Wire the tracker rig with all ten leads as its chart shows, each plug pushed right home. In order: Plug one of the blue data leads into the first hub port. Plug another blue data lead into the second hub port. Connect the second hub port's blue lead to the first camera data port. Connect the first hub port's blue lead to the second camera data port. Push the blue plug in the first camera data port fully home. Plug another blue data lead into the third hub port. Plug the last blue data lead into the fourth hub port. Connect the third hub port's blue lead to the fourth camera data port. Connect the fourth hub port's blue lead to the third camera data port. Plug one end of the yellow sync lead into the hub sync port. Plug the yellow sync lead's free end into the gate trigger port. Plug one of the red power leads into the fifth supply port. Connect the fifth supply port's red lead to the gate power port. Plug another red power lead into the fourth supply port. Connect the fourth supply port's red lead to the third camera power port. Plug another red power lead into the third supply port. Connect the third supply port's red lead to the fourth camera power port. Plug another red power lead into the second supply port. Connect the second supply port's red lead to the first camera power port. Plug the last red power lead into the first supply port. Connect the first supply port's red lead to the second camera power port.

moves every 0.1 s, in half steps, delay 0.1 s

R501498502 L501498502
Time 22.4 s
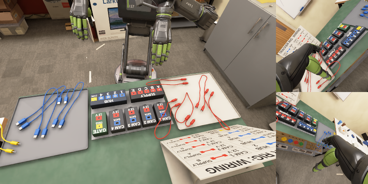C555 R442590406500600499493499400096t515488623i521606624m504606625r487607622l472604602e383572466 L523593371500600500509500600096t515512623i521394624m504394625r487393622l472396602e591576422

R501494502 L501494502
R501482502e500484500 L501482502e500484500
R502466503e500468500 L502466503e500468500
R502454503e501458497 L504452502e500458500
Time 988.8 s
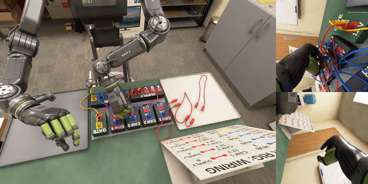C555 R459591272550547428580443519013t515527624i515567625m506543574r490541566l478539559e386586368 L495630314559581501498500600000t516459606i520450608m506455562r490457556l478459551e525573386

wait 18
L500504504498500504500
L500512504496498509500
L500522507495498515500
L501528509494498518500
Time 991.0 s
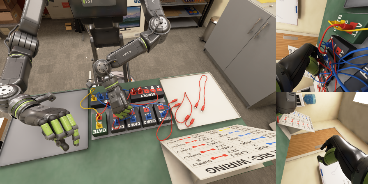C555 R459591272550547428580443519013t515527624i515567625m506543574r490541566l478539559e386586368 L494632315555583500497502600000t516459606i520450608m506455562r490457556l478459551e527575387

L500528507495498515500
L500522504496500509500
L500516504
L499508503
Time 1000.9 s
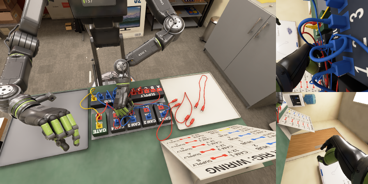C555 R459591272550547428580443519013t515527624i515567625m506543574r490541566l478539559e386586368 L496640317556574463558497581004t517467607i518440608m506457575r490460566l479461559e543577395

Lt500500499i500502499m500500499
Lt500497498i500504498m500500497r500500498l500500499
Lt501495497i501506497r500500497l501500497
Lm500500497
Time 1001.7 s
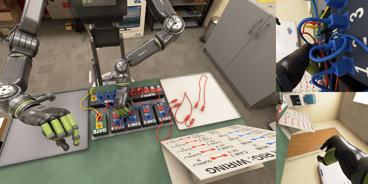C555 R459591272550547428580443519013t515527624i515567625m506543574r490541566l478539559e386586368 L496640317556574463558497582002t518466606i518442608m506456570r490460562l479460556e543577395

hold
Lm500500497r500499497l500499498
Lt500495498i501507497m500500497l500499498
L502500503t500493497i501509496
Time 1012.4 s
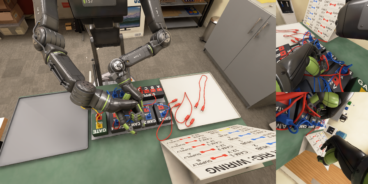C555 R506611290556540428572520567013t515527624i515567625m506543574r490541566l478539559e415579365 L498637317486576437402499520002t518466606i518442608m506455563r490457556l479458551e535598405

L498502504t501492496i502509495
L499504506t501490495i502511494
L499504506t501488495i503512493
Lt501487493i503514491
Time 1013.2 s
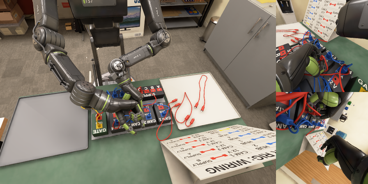C555 R506611290556540428572520567013t515527624i515567625m506543574r490541566l478539559e415579365 L498637317486576436402499520001t517465606i519443609m506455563r490457556l479458551e535599406

Li503519487
L499504503
L499506503
L499506503
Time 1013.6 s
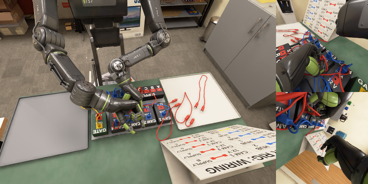C555 R506611290556540427572520567013t515527624i515567625m506543574r490541566l478539559e415579365 L498638317486576436402499520001t517465606i519443609m506455563r490457556l479458551e534599405

hold
hold
L500506504t504479487i504521484
L500508504t504476485i504524482
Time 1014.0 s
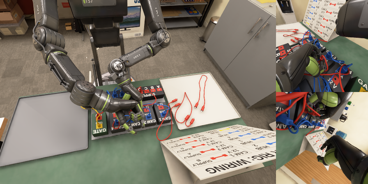C555 R506611290556540427572520567013t515527624i515567625m506543574r490541566l478539559e415579365 L498638317486576436402499520001t517465606i519443609m506455563r490457556l479458551e534599405

L500510504t504476484i505524481
L500510504
L500510504
L500510504
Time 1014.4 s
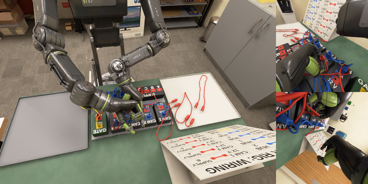C555 R506611290556540427572520567013t515527624i515567625m506543574r490541566l478539559e415579365 L498638317486576436402499520001t516465606i519443609m506455563r490457556l479458551e534599406

hold
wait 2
L500510504t505473482i506526478
L500512504t505473481i506527477
L501514506
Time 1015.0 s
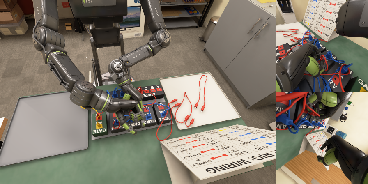C555 R506611290556540427572520567013t515527624i515567625m506543574r490541566l478539559e415579365 L498638317486576436402499520001t516465606i519442609m506455563r490457556l479458551e534599406

L501516506
hold
L501516506
L501516506
hold
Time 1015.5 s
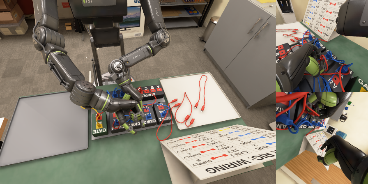C555 R506611290556540427572520567013t515527624i515567625m506543574r490541566l478539559e415579365 L498638317486576436402499520001t517464606i519442609m506455563r490457556l479458551e534599406

hold
L501518506
L501522506
hold
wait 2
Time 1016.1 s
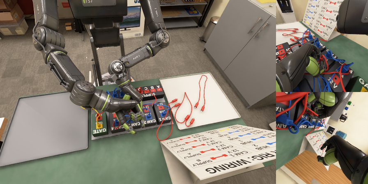C555 R506611290556540427572520567013t515527624i515567625m506543574r490541566l478539559e415579365 L498639317486576436402499520001t517464605i519442609m506455563r490457556l479458551e534599406

L501502506
L502492503500500500500
L501490502
hold
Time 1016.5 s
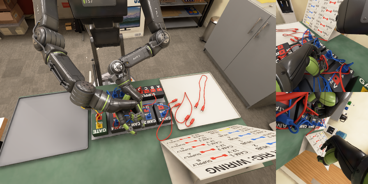C555 R506611290556540428572520567013t515527624i515567625m506543574r490541566l478539559e415579365 L498639317486577437402499520000t516464606i519442610m506455563r490457556l479458551e534599406

hold
hold
L502494503497500499500t506473480i506528476
L502496503t506476484i506525480m500500501r500500501l500500501
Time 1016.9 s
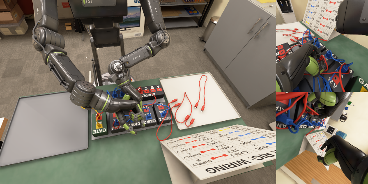C555 R506611290556540428572520567013t515527624i515567625m506543574r490541566l478539559e415579365 L498639317486576437402499520000t515464606i519442610m506455563r490457556l479458551e534599406

L502500503t504488493i503512490m500501505r500502504l500500503
L503498508t502503499i499497496m500499507r500502507l501502506
L505494516t502508502i499492498m500501509r500502508l501502507
L506486525t502509502i499492498m500501508r500501507
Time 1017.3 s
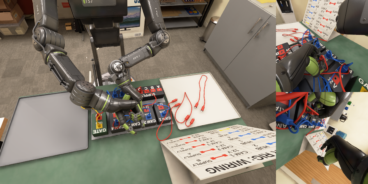C555 R506611290556540427572520567013t515527624i515567625m506543574r490541566l478539559e415579365 L498639317486576436402499520001t516464606i518441609m506456567r490459559l478459554e534599406

L506478529t501508501r500501504l500501503e521494508
L505466530t500502499i500498500e525490506
L506454529
L505442527i500501501m500500499
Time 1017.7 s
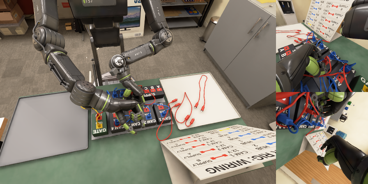C555 R506611290556540427572520567013t515527624i515567625m506543574r490541566l478539559e415579365 L499635323486576436402499520013t518473607i517434607m507457575r490460566l479461559e538599408

L505436523
L502448515
L501466509e507486493
L499482506
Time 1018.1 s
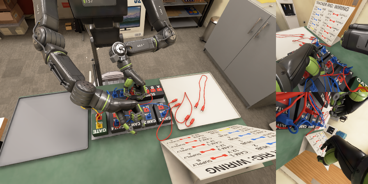C555 R506611290556540428572520567013t515527624i515567625m506543574r490541566l478539559e415579365 L500622328486576436402499520012t517472606i517434608m507457574r490460566l479461560e543596408

hold
hold
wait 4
L497498502
hold
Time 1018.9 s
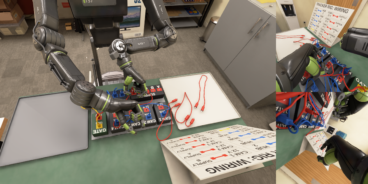C555 R506611290556540428572520567013t515527624i515567625m506543574r490541566l478539559e415579365 L500621328486576436402499520012t517472606i517434608m507457574r490460566l479461560e543595408

L498498501
hold
hold
L512498504504504500500t499510501i499488499
L529502508509510499500t497517510i497479513
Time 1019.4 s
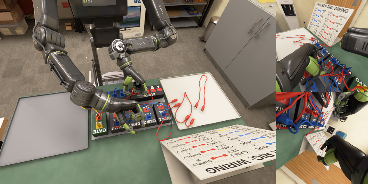C555 R506611290556540428572520567013t515527624i515567625m506543574r490541566l478539559e415579365 L501621328486577438402499521015t517474606i517432608m507457574r490460566l479461560e544595408

L550508512514518496500t497519514i498481513
L564512517519526493500t498513511
L574514518521528492500e574464539
L575514519523528491500t498502501e569460540
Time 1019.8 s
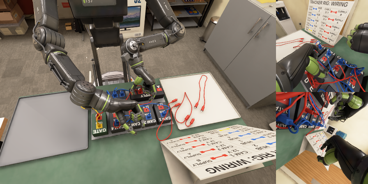C555 R506611290556540428572520567013t515527624i515567625m506543574r490541566l478539559e415579365 L514624332480585451407499537043t514493620i515413621m507457574r490460566l479461560e557590416

L574514518521528489500t500501500e559460539
L573514519521528489500t501500500e552460538
L573514519520528487500
L573514519519528486500
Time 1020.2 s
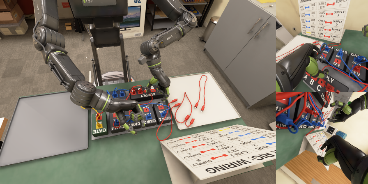C555 R506611290556540427572520567013t515527624i515567625m506543574r490541566l478539559e415579365 L528628336479592468416499554044t514494620i515413621m507457574r490460566l479461560e566583423

L573516519518528484500
L573514519518530484500
L571514520517528482500
L570514518516528481500
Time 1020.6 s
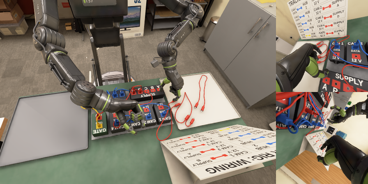C555 R506611290556540428572520567013t515527624i515567625m506543574r490541566l478539559e415579365 L547633341486598487432500573043t515493620i515413621m507457574r490460566l479461560e575575432

L568516519514528482500
L565514518513526483500e516476518
L549510514509520485500
L531504509505514490500
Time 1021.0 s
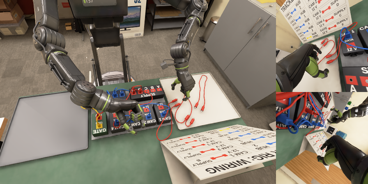C555 R506611290556540428572520567013t515527624i515567625m506543574r490541566l478539559e415579365 L561636345497600498445500584043t515493620i515413621m507457574r490460566l479461560e578571436

L513502506
L502498503501502497500
hold
hold
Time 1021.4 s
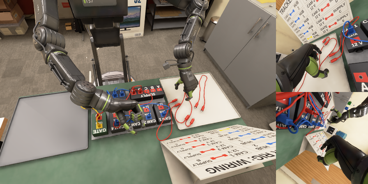C555 R506611290556540427572520567013t515527624i515567625m506543574r490541566l478539559e415579365 L564637345500600500449500586043t515493620i515413621m507457574r490460566l479461560e579570437

hold
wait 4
L487506506
L476516510500502500500
L467526516
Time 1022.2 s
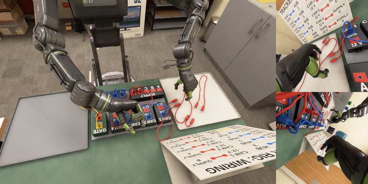C555 R506611290556540427572520567013t515527624i515567625m506543574r490541566l478539559e415579365 L562638346500600500450500586043t515493620i515413621m507457574r490460566l479461560e579571437

L464534518500502500500
L472534512
L486530504500502500500
L499520494
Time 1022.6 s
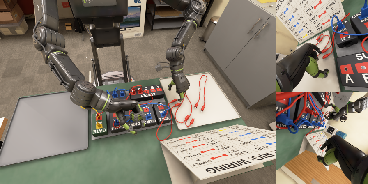C555 R506611290556540428572520567013t515527624i515567625m506543574r490541566l478539559e415579365 L556645348500600500451500587043t515493620i515413621m507457574r490460566l479461560e577574437

L506512487
L509502480
L512500478i500498500
L510498482
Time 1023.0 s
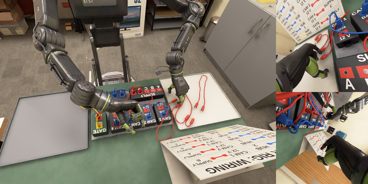C555 R506611290556540427572520567013t515527624i515567625m506543574r490541566l478539559e415579365 L557648346500600500451500587042t515493620i515415621m507457574r490460566l479461560e576576435

L504498491i500498500
hold
L496496505
hold
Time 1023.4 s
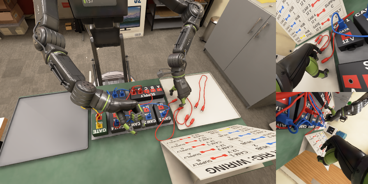C555 R506611290556540428572520567013t515527624i515567625m506543574r490541566l478539559e415579365 L559648343500600500451500587043t515493620i515413621m507457574r490460566l479461560e575576433

hold
R497498502
hold
Li500501499
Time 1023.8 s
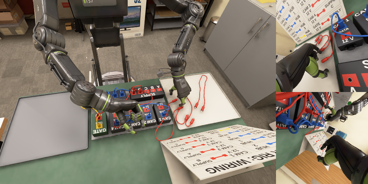C555 R506611290556540427572520567013t515527624i515567625m506543574r490541566l478539559e415579365 L559648343500600500451500587044t515493620i515413621m507457574r490460566l479461560e575576433

Lt501493493i501512487
Lt501488487i501512487
Li501510490
Lt501492492i501508497
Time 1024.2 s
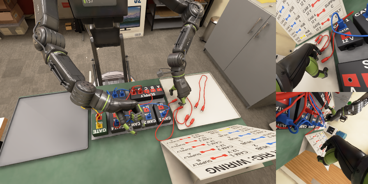C555 R506611290556540428572520567013t515527624i515567625m506543574r490541566l478539559e415579365 L559648343500600500451500587028t516484611i516425609m507457574r490460566l479461560e575576433

Lt501493497i501506499
Lt501496499i501505500
Lt500498500i500503500
Li500502500
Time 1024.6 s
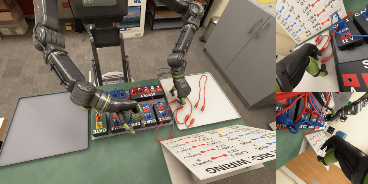C555 R506611290556540428572520567013t515527624i515567625m506543574r490541566l478539559e415579365 L559648343500600500451500587017t517477606i517432608m507457574r490460566l479461560e575576433

Lt500497500
Lt500499500
Lt500495498i501506497m500500499r500499498l500500499
Lt500499500i500501500m500499500r500499500l500499500
Lt501494498i501506498m500500499r500500498l500500499
Lt500500501i499497502m500500501r500500501l500500501
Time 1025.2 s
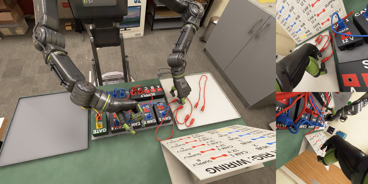C555 R506611290556540428572520567013t515527624i515567625m506543574r490541566l478539559e415579365 L559648343500600500451500587012t517473605i518436606m507457573r490460565l479461559e575576433

hold
Lt500502501
hold
L497498502
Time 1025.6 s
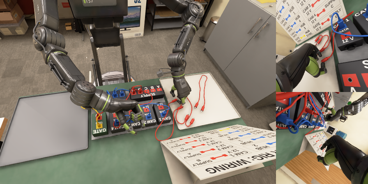C555 R506611290556540427572520567013t515527624i515567625m506543574r490541566l478539559e415579365 L559648343500600500451500587013t517473606i517433608m507457574r490460566l479461560e575576433

L497502502
L497508502
L499512503
L499512503
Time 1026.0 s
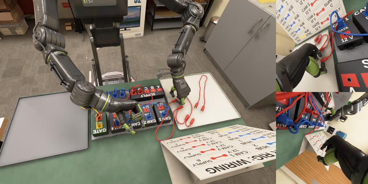C555 R506611290556540427572520567013t515527624i515567625m506543574r490541566l478539559e415579365 L558650344500600500451500587013t517473606i517433608m507457574r490460566l479461560e575577433

L498512501
L498512501
L498508501
L497504502
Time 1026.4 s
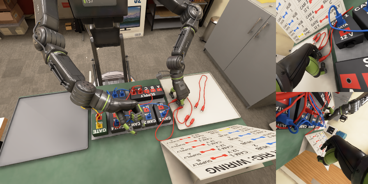C555 R506611290556540427572520567013t515527624i515567625m506543574r490541566l478539559e415579365 L559653343500600500451500587013t517473606i517433608m507457574r490460566l479461560e574578433

Le499496494
hold
hold
Lt500499500i500501500
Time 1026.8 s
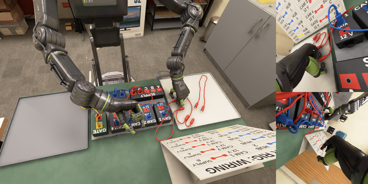C555 R506611290556540428572520567013t515527624i515567625m506543574r490541566l478539559e415579365 L559653343500600500451500587013t517473606i517433608m507457574r490460566l479461560e574578432

Lt500495500i500505500
hold
hold
Li500505500
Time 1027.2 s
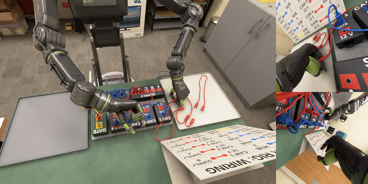C555 R506611290556540428572520567013t515527624i515567625m506543574r490541566l478539559e415579365 L559653343500600500451500587007t517469606i518437607m507457574r490460566l479461560e574578432

Lt500499500
Lt500504500i500504500
Lt500504500i500505500
hold
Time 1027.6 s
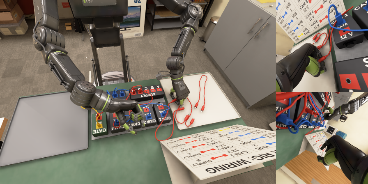C555 R506611290556540428572520567013t515527624i515567625m506543574r490541566l478539559e415579365 L559653343500600500451500587006t517469606i518440608m507457574r490460566l479461560e574578432

Li500505500
Li500505500
hold
Li500505500
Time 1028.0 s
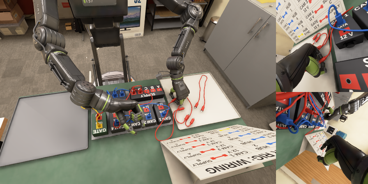C555 R506611290556540427572520567013t515527624i515567625m506543574r490541566l478539559e415579365 L559653343500600500451500587006t517472606i519444608m507457574r490460566l479461560e574578432

Lt500499499i500501499
Lt501496499i501503498m500500498r500500498l500500498
Lt501494498i501504497m500500497r500500497l501500497
Lm500500497
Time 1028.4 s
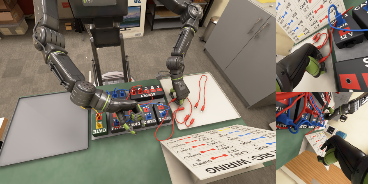C555 R506611290556540427572520567013t515527624i515567625m506543574r490541566l478539559e415579365 L559653343500600500451500587004t518470606i519445607m507457573r490460565l479461559e574578432

L498496501i501505498m500500497r500500497l501499497
L498494501t500497498m500500497r500500497
L498486501i501506498m500500497l500500498
L498474501m500500497r500500497l500500498
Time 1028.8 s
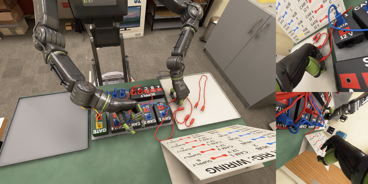C555 R506611290556540428572520567013t515527624i515567625m506543574r490541566l478539559e415579365 L558652344500600500451500587002t518467606i519444608m507457569r490460561l479460555e575577433

L498470501
L498472501m500500497r500500497l500499498
L498480501
Lm500500497r499499498l500499498
